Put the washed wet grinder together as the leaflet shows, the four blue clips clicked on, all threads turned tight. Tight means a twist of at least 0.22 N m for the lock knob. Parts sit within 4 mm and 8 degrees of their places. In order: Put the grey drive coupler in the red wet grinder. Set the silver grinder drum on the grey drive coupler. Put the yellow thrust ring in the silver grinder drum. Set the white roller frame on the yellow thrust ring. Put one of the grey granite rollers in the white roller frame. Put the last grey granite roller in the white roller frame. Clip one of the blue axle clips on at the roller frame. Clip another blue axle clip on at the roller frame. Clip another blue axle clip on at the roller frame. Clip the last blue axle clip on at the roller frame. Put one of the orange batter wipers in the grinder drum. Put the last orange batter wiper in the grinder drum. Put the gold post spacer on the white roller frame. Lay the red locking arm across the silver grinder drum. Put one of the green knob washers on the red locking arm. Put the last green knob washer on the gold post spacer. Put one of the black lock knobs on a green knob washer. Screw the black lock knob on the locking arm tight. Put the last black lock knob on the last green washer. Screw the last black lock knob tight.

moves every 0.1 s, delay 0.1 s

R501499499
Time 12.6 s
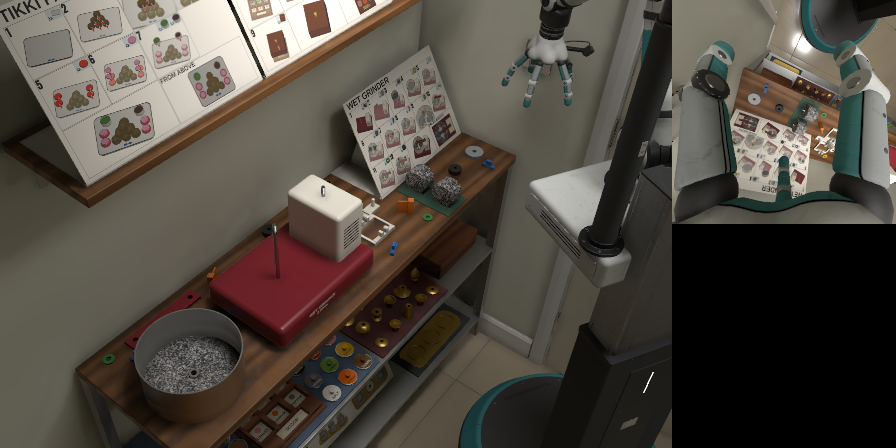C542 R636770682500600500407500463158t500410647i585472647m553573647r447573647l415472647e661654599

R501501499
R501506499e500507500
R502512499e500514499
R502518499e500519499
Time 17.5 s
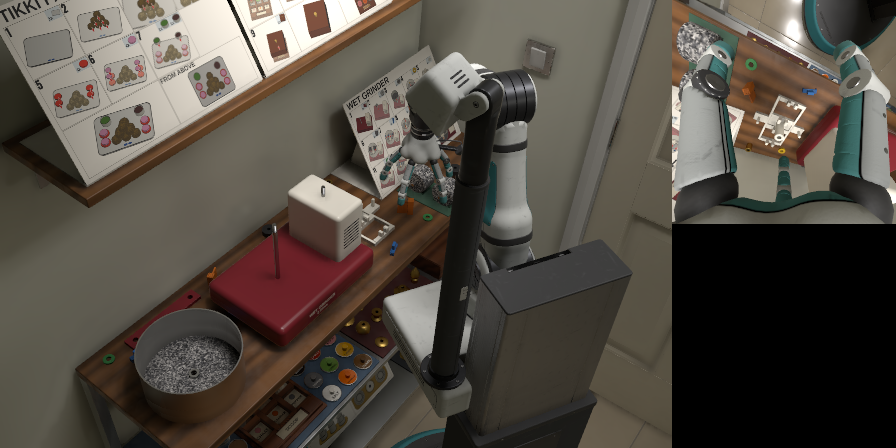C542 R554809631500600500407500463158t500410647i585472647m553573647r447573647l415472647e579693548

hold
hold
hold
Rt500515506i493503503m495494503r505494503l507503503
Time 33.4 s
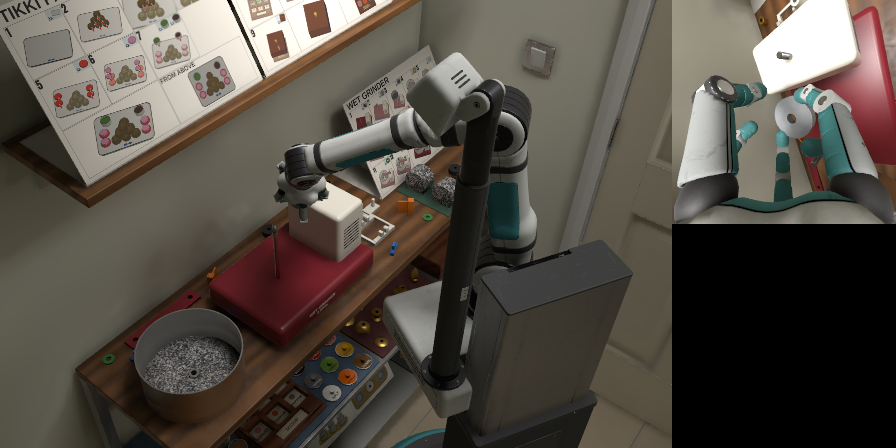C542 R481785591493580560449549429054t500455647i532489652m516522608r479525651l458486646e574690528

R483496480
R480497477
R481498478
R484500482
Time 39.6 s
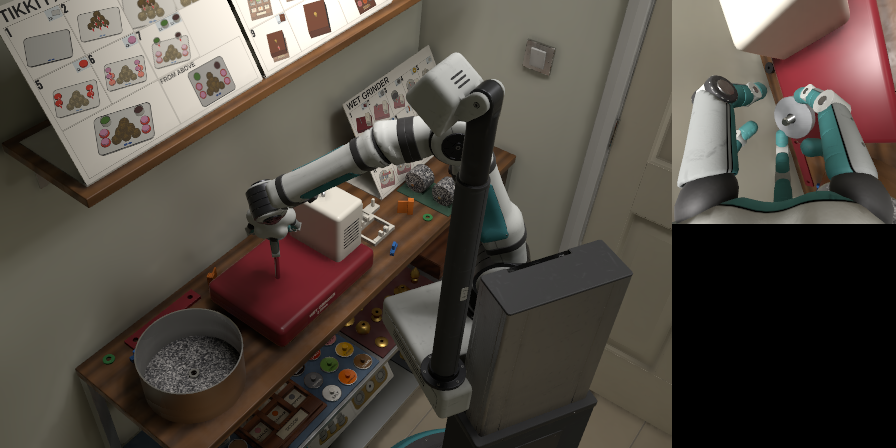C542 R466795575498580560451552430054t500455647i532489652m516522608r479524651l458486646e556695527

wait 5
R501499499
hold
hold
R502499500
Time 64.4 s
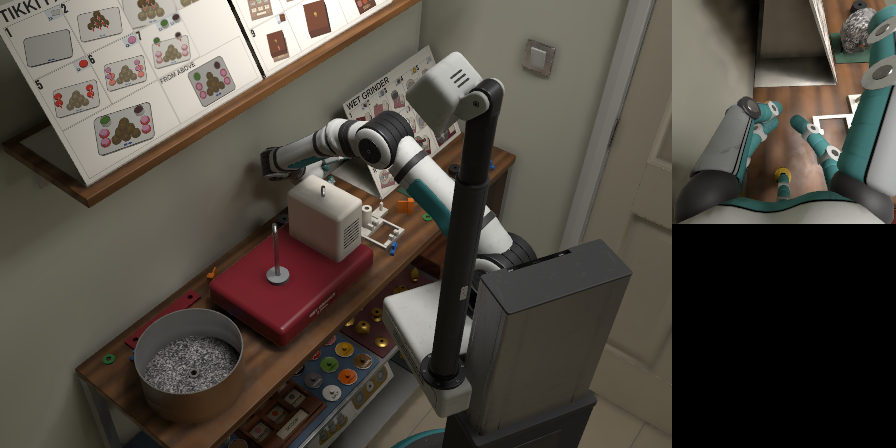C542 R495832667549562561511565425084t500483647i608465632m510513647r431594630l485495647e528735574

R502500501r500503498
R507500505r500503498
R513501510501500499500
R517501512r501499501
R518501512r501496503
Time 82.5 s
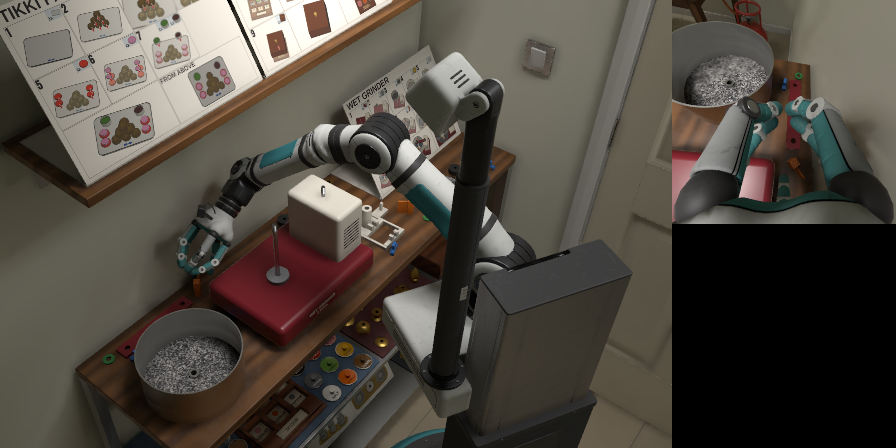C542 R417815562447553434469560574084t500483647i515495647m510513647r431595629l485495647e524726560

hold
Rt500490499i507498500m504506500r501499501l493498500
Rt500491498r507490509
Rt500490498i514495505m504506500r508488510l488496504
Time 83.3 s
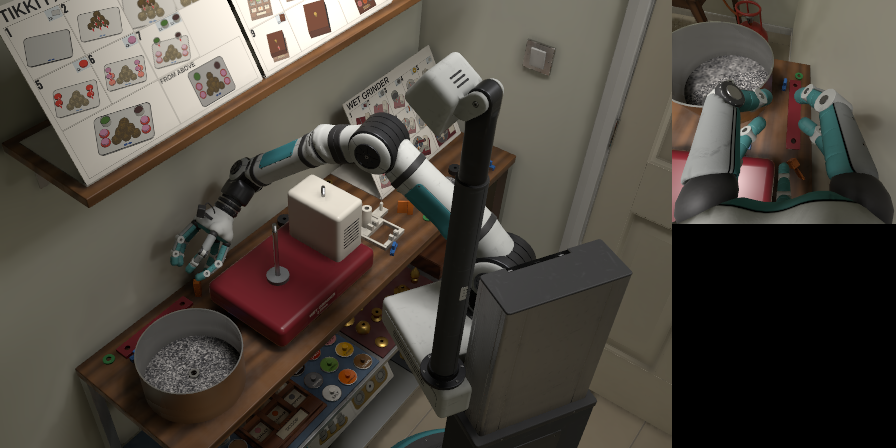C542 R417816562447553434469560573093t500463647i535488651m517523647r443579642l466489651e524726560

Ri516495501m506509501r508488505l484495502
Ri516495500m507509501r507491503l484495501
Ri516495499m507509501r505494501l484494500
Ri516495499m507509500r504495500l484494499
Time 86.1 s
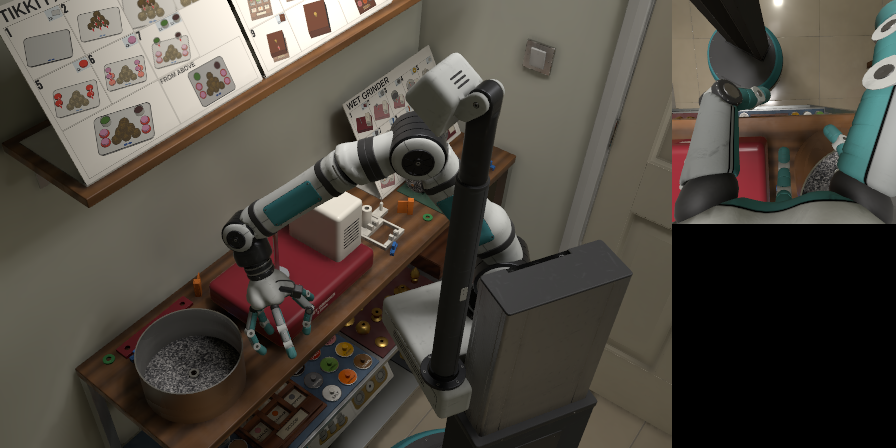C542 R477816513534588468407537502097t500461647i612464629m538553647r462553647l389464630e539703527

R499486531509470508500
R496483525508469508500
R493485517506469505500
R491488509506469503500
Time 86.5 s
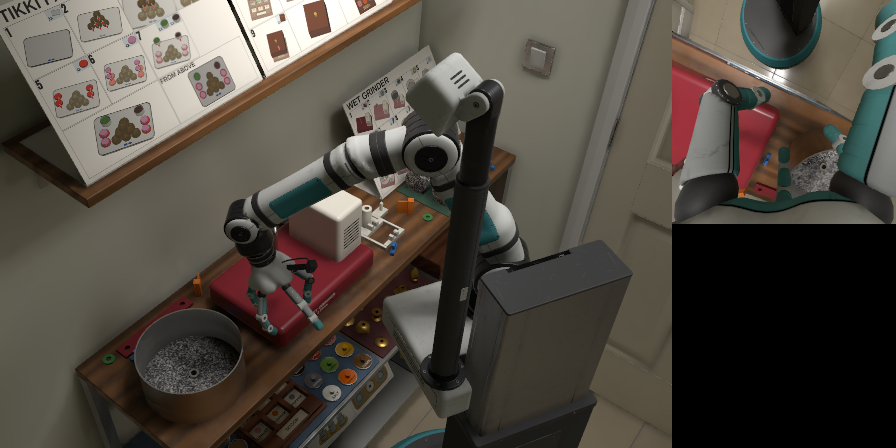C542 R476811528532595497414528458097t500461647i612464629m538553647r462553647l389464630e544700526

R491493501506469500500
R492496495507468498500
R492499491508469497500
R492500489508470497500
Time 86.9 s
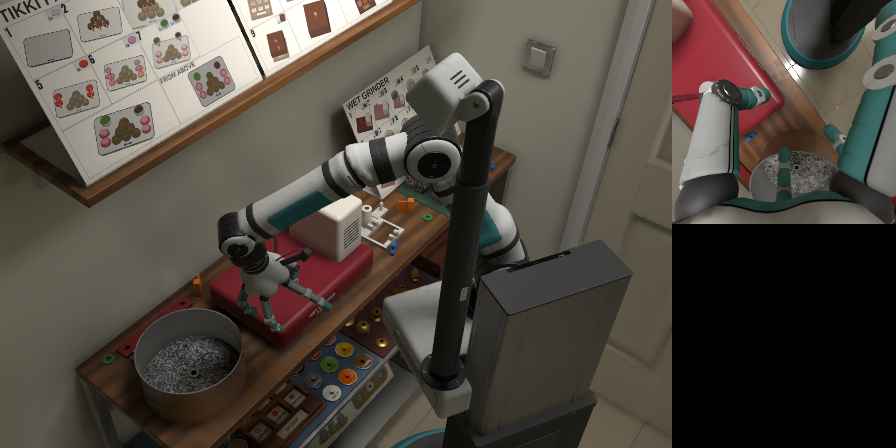C542 R472808529528594521443534425097t500461647i612464629m538553647r462553647l389464630e544700522

R493500489509470498500
R494500489509470499500
R494501488509469500500
R494501488510469501500
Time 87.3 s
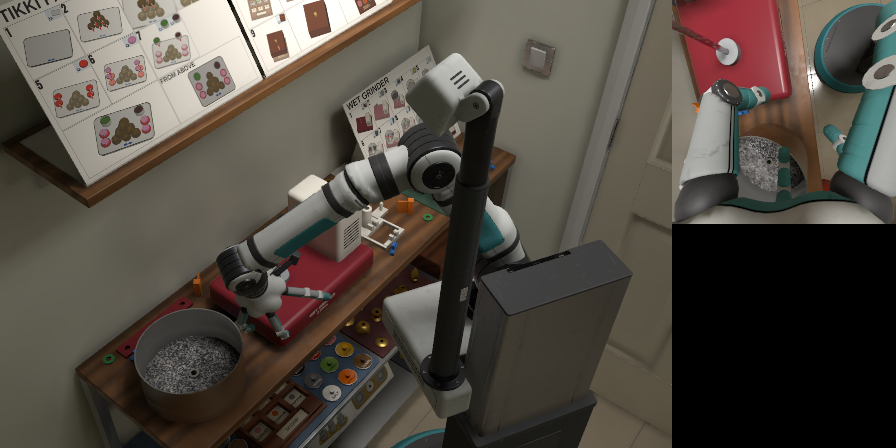C542 R468809524516588544483546413097t500461647i612464629m538553647r462553647l389464630e544701516

R494501489510470502500
R495502489509470502500
R494502489508470503500
R493501489508470505500
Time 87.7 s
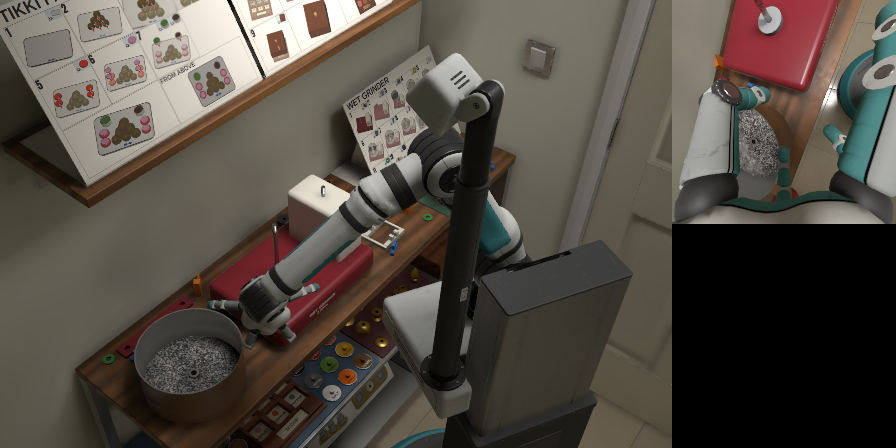C542 R465809520494582557517557420097t500461647i612464629m538553647r462553647l389464630e548699511

R493501488508470506500
R492501486507470507500
R488502484506470507500
R486503481505471507500
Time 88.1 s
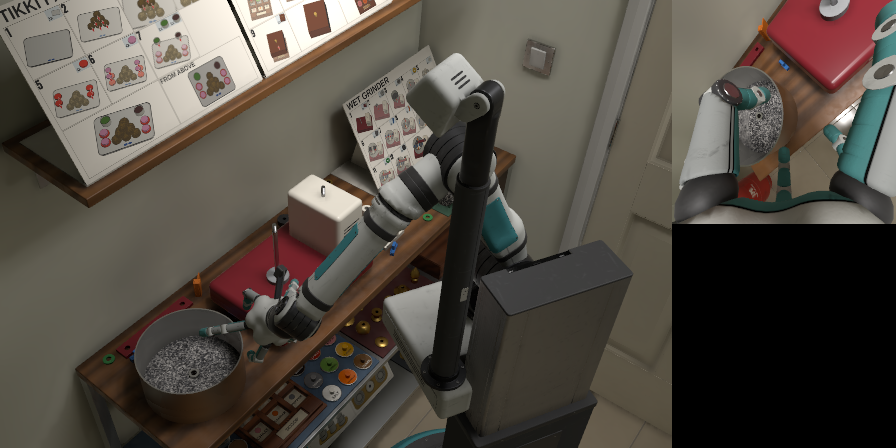C542 R459810513456572554547570446097t500461647i612464629m538553647r462553647l389464630e555696510

R483503477504476507500
R481503475502482505500
R482503478501490503500
R485502483500496502500
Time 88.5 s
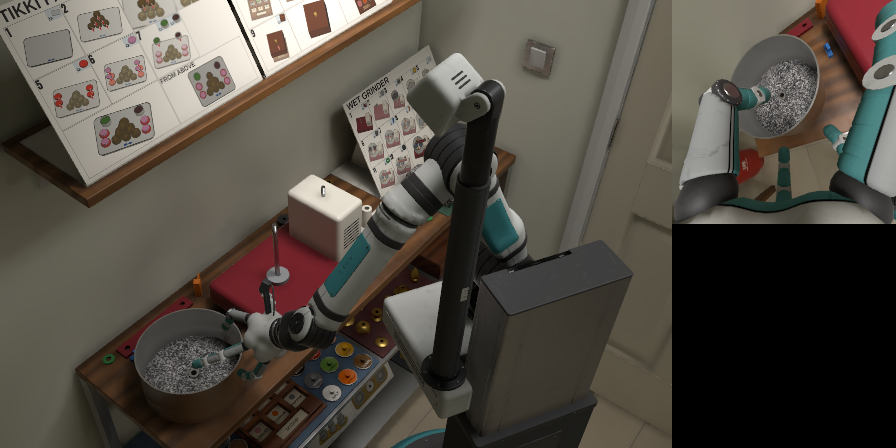C542 R450811502435565540556576467097t500461647i612464629m538553647r462553647l389464630e555696509

R490500489
R494500493
hold
hold
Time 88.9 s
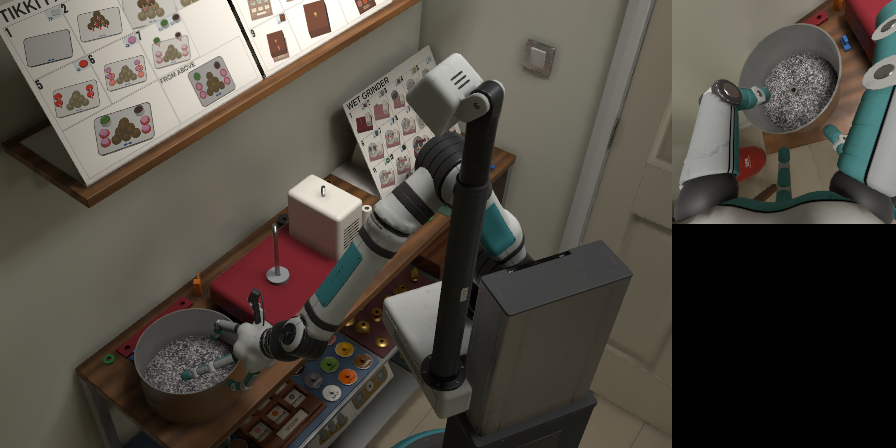C542 R446812497434564539556577468097t500461647i612464629m538553647r462553647l389464630e551698506

R501499501
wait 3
R501500502
R500500502
hold
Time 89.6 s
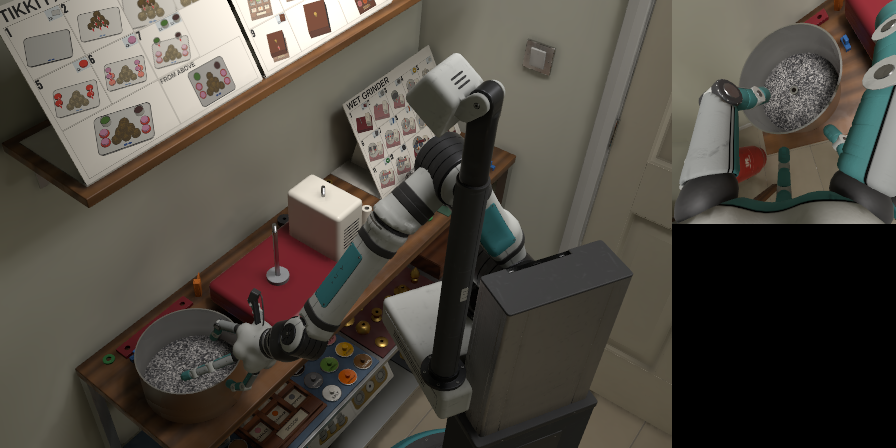C542 R446812497434564539556577468097t500461647i612464629m538553647r462553647l389464630e551699506

hold
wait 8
R500510502
R499521503
R498527504
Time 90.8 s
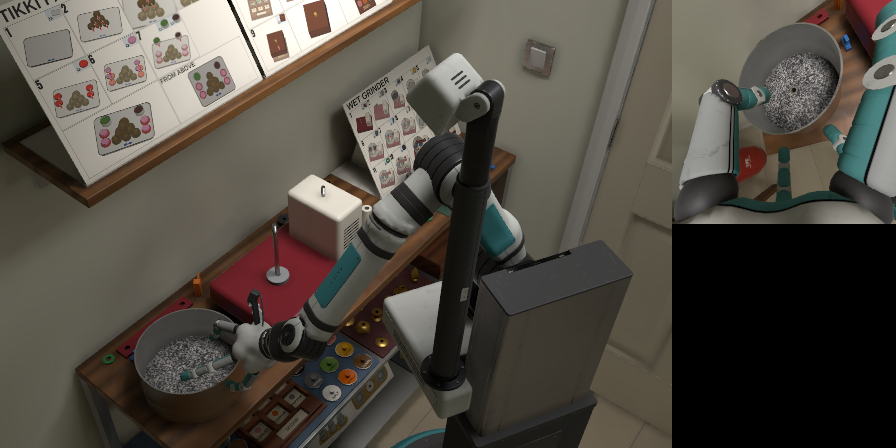C542 R446814498434564539556577468097t500461647i612464629m538553647r462553647l389464630e550699505

R498529503
R498530503
R498529503
R498528503
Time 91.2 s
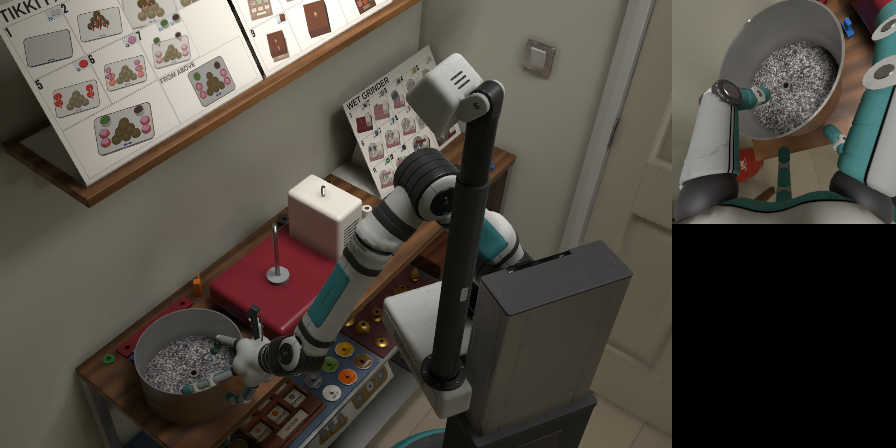C542 R444827499434564539556577468097t500461647i612464629m538553647r462553647l389464630e541705502

R499526502
R499520502
R500514502
R501507501
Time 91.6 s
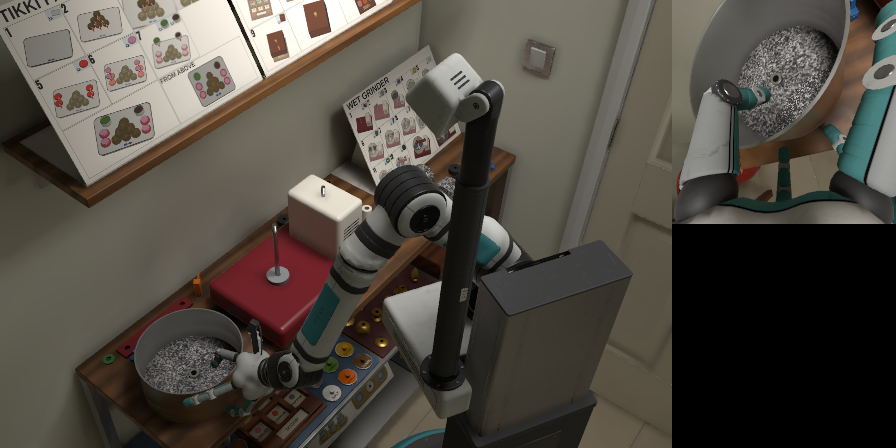C542 R443838500434564539556577468097t500461647i612464629m538553647r462553647l389464630e534711499

hold
hold
hold
Rt500509503i496501504m491487500r509488500l509503507
Rt500512501i487504510m492488500r508489500l513504509
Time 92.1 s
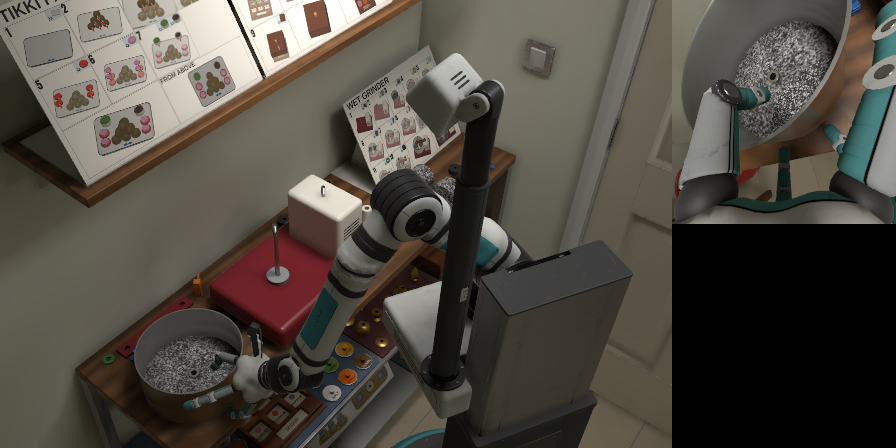C542 R443840500434564539556577468097t500461647i612464629m538553647r462553647l389464630e532712498

Rt500519496i486504510m492489500r508489500l514504510
Rt500523491i486505509m493490500r506491500l514504508
Rt500521491i486505508m493491500r506491501l515505508
Rt500519491i487504506m494491500l514505507
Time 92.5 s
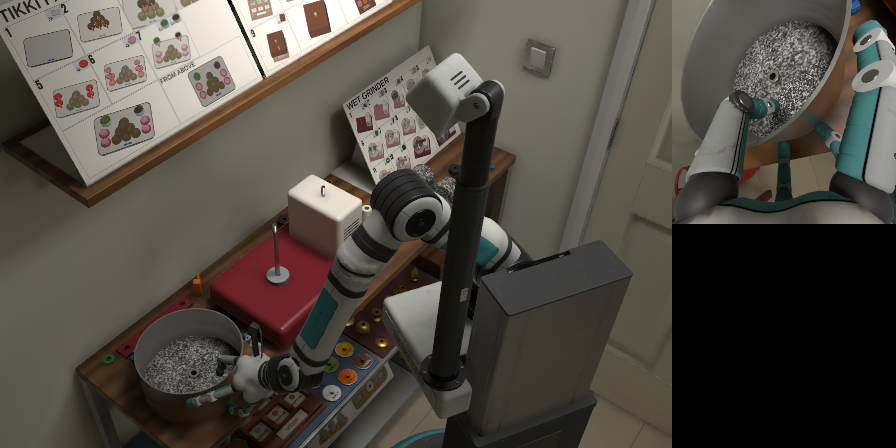C542 R443840500434564539556577468068t500478646i600467638m530542647r470542647l402468639e532712498

Rt500517491i488504505r506491500l515504506
Rt500516490i485504506r506491499l516503506
Rt500515491i484503506m498496499l517501506
Rt500514491i484501505r504492499l517499505
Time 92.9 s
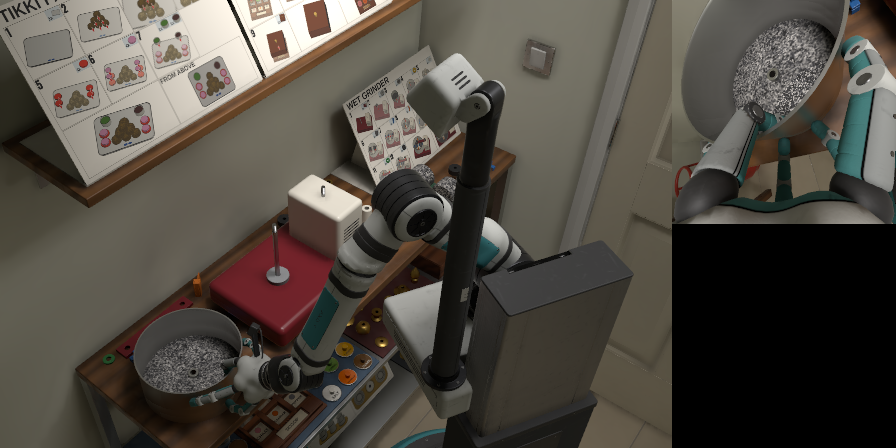C542 R444840499434565538556576468046t500501636i591472643m527538648r473538648l410473644e533712498

Rt500515491l517498505
hold
hold
hold
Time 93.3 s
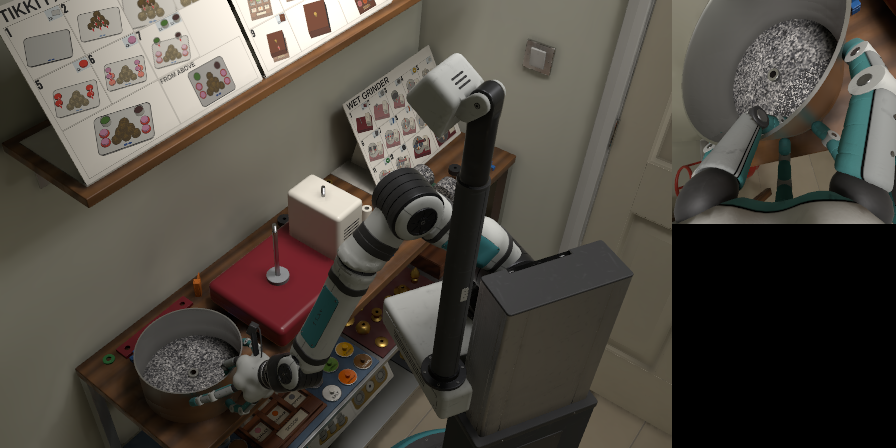C542 R443840499435565538557576468049t500503638i591474643m527539648r473539649l410473644e533712498

hold
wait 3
R499493502
R499486502
R500479502
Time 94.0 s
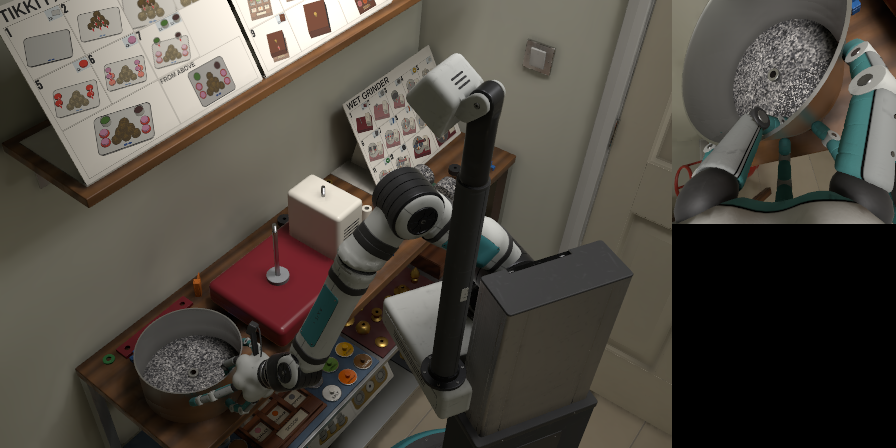C542 R443839499435566538557575467050t500504638i590475643m527539648r473539649l410475644e533711499

R501475501
R501474500i486497504l515496504
R500474500i485496504l516496504
R502472499
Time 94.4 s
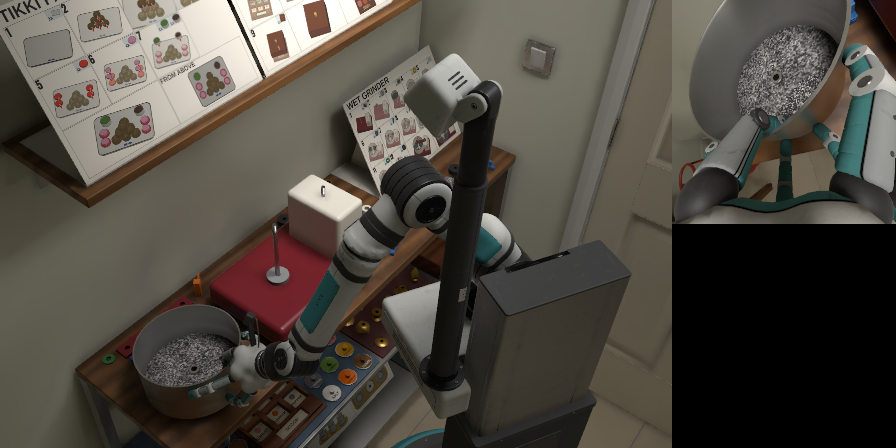C542 R443833500437568537559573466053t500503639i590477644m527542648r473542649l412476645e538707502

R503476499
R502485499
R502493500
hold
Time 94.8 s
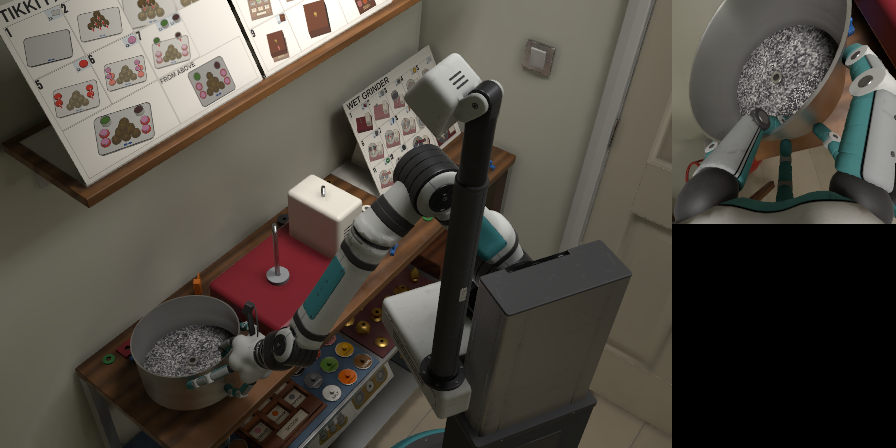C542 R443826500437568537559573466053t500503639i589478644m527542648r473542649l412476644e542704504

R501494500504500507500
R502494500505500508500
R502494500505500508500
hold
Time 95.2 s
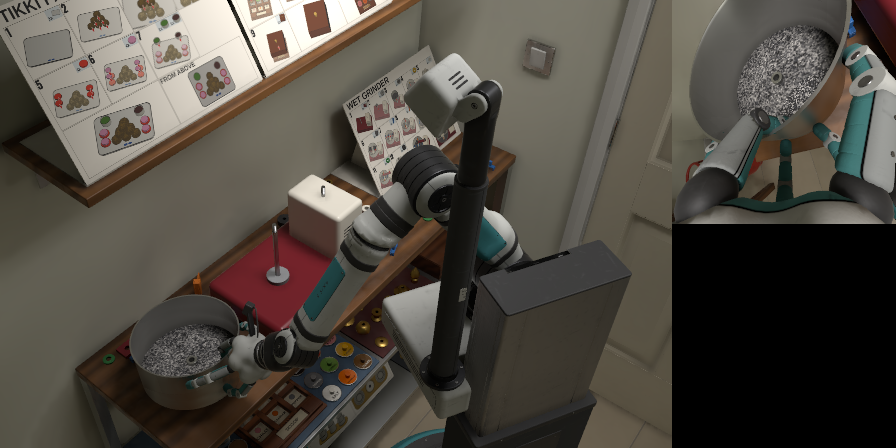C542 R443826500435567537558575466053t500503639i589478644m527542648r473542649l412476644e542704503

R502494499504500506500
R502495499504500506500
hold
hold
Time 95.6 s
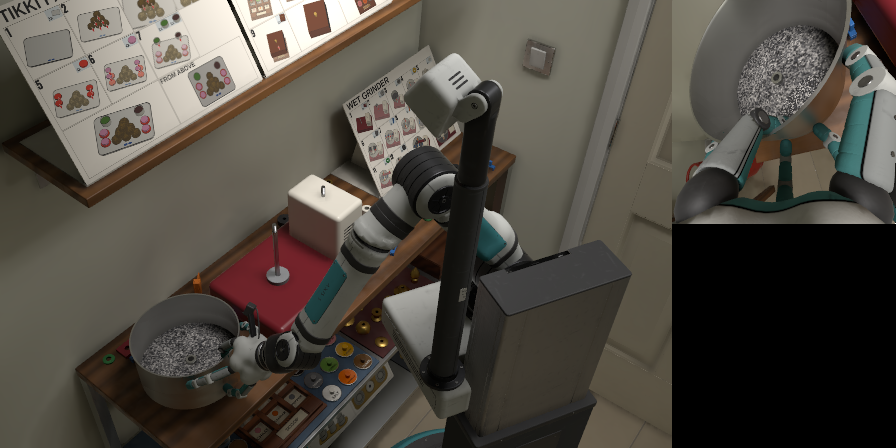C542 R443825500434565538556576467053t500503639i589478644m527542648r473542649l412476644e542704503

R505485503504501506500
R507474507504503506500
R510460511504505506500
R512453514504506506500
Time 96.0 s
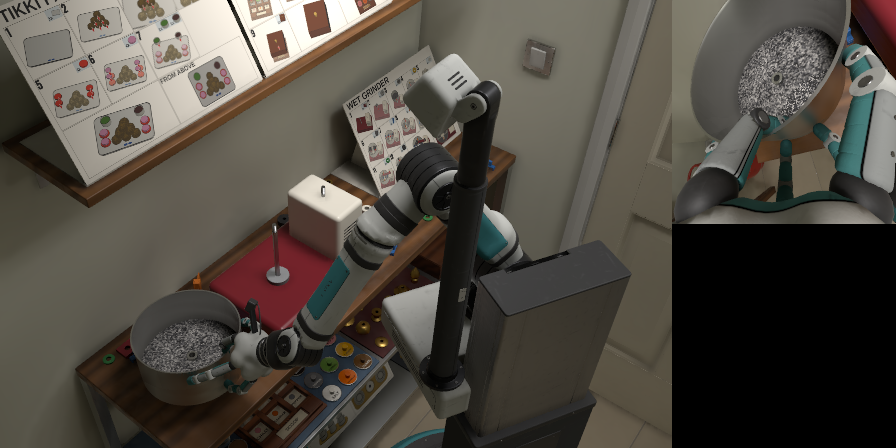C542 R444821501434565539555576467054t500503639i589478644m527543648r473543649l412476645e545702504

R513448516503507506500
R513448516504509505500
R513448517504510505500
R513448518504510505500
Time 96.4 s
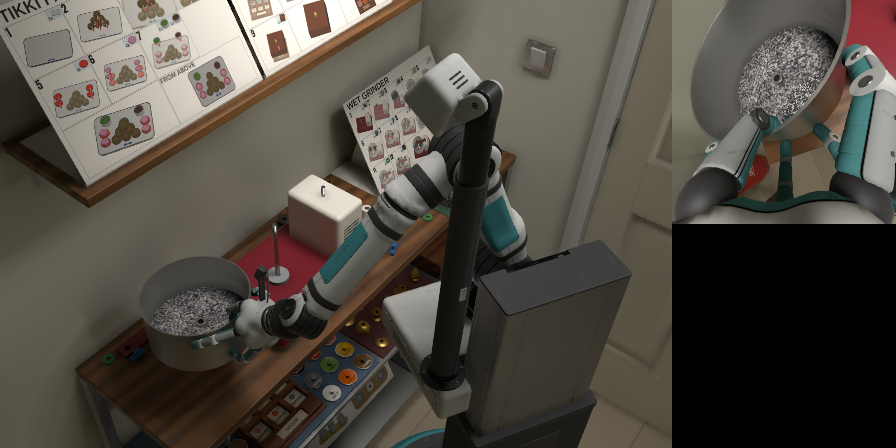C542 R449802508439565545552576461054t500503639i589478644m527543648r473543649l412476645e559694511

R514448519504510506500
R515450520505511506500
R516452523505512505500
R518455527505513504500
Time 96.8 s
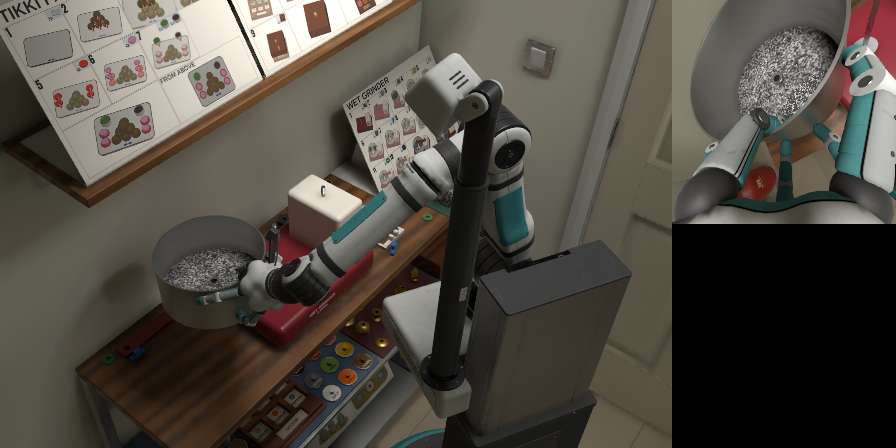C542 R454784515445565553546576454054t500503639i589478644m527543648r473543649l412476645e571691517

R520462532505514505500
R523471537505514505500
R524482539505514504500
R524491539505514503500
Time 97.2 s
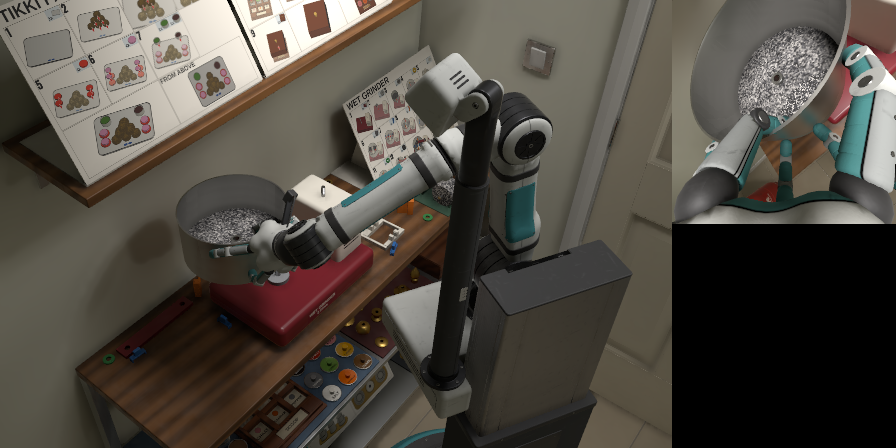C542 R464767530457565563534576445054t500503639i589478644m527543648r473543649l412476645e581689522

R520498534505511503500
R517500528506508503500
R513501520506506503500
R510500514506504503500
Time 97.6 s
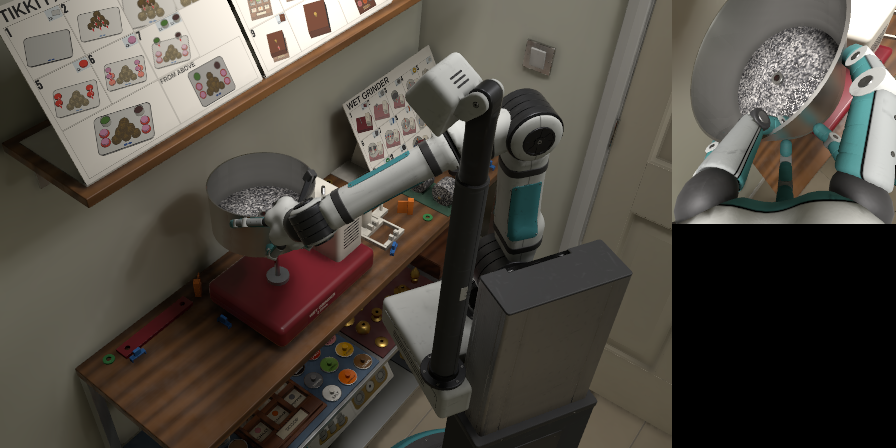C542 R472767546469565569525576440054t500503639i589478644m527543648r473543649l412476645e585689524

R507499508506502503500
R506497505
hold
hold
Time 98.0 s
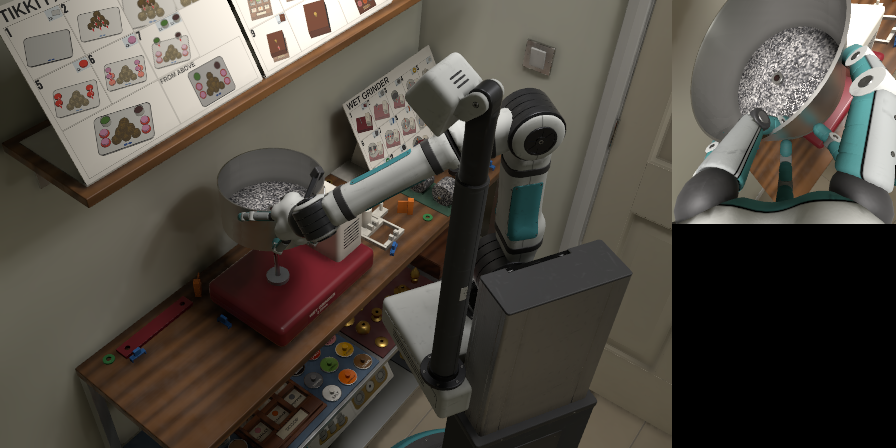C542 R475769551471565571522576439054t500503639i589478644m527543648r473543649l412476645e586689524

R502495499507500501500
hold
R502495499507500501500
hold
